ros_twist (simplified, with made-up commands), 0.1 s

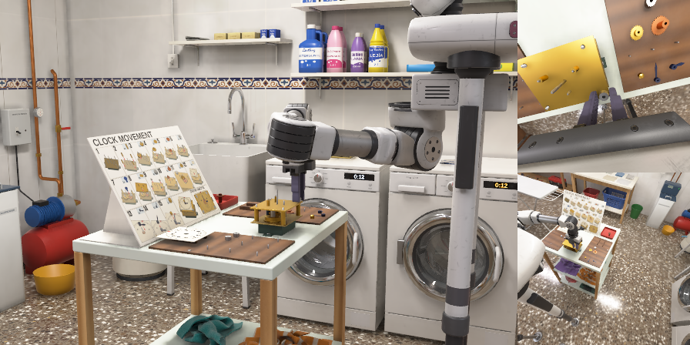R 556 -62 81, -1 0 -100, -8 -100 0, 21. Base. Camera 53 1456 403, 37 -91 -16, -93 -38 0

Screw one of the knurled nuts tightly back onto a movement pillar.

twist: {linear: {x: -0.003, y: -0.003, z: 0.000}, angular: {x: 0.01, y: -0.01, z: 2.18}}
gripper: {position: 0.021}
cmd_vel: {linear: {x: 0.000, y: 0.000}, angular: {z: 0.00}}
